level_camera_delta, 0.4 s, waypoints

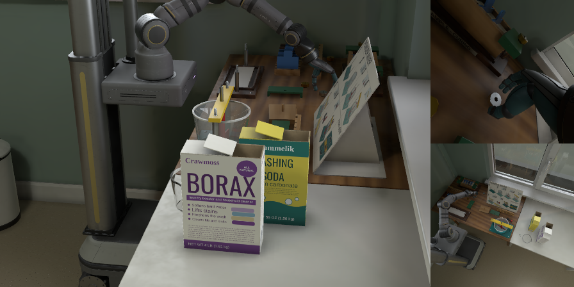R 366 794 2145, 0 100 0, 97 0 -26, 43, tips 13 12 104, 17 67 105, 3 67 105. Base. Camera 821, -1 42 91, 100 1 0

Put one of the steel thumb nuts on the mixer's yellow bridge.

R499515498500500500499t500500500i500501500m500501500 B500500500
